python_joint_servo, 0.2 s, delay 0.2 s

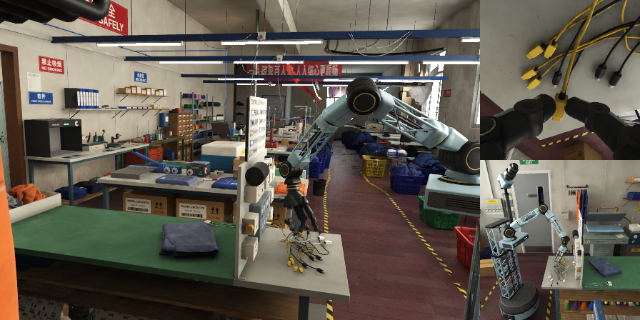R joints -39 59 -34 97 52 56 86, 663 228 153, -24 15 -96, -32 -94 -7, 8, tips 0 -17 175, 30 103 173, 0 15 176, -30 94 176. Torso joints 708. Base. Camera 139 1655 702, 50 -85 -15, -86 -51 3
arm.servo_j([-0.687, 1.027, -0.586, 1.689, 0.907, 0.971, 1.492])
arm.gripper.move(0.008)
arm.move_thumb(0.000, -0.017, 0.175)
arm.move_index(0.030, 0.103, 0.173)
arm.move_middle(0.000, 0.015, 0.176)
arm.move_ring(-0.030, 0.094, 0.176)
torso.move(0.708)
base.move(0.000, 0.000, 0.000)

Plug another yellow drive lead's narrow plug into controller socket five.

arm.servo_j([-0.679, 1.003, -0.556, 1.666, 0.628, 0.968, 1.038])
arm.gripper.move(0.000)
arm.move_thumb(0.000, 0.005, 0.165)
arm.move_index(0.030, 0.107, 0.171)
arm.move_middle(0.000, -0.015, 0.161)
